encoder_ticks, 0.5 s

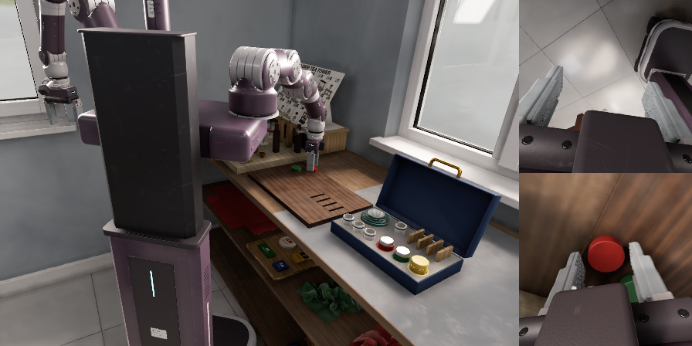R joints 15 94 10 27 0 49 86, 573 -324 40, -1 -1 -100, -98 17 1, 54. L joints 67 32 15 111 0 22 -67, 204 517 258, 0 0 -100, 0 -100 0, 94. Torso joints 837. Base. Camera -825 -400 645, 89 19 -42, 22 -97 3
2215,3115,2167,2355,2043,2606,3022,54,2805,2407,2222,3309,2048,2303,1291,94,837,0,0,2048

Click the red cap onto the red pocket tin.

2215,3135,2157,2343,2042,2606,3022,54,2805,2407,2222,3309,2048,2303,1291,94,837,0,0,2048
